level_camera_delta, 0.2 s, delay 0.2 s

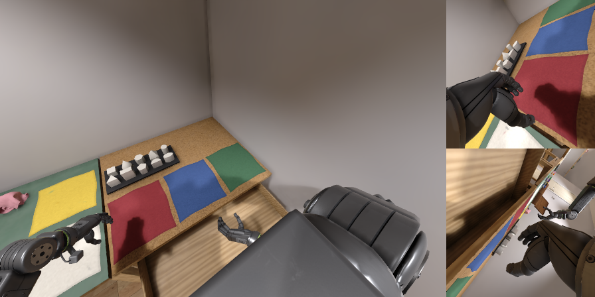R 22 640 212, -33 21 92, -93 6 -35, 50, tips 13 8 104, 18 71 105, 3 70 105, -11 71 102, -23 73 92. L -426 590 153, 1 100 -1, -6 -1 -100, 50, tips 13 -8 105, 18 -71 105, 3 -71 105, -10 -72 102, -23 -73 91. Base. Camera 1496, 0 72 69, 100 0 0

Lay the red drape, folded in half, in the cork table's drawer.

R482497536466516516499i500500500r500500500 L493511509500487500499t500500500i500501499m500499500r500501500 B500500500
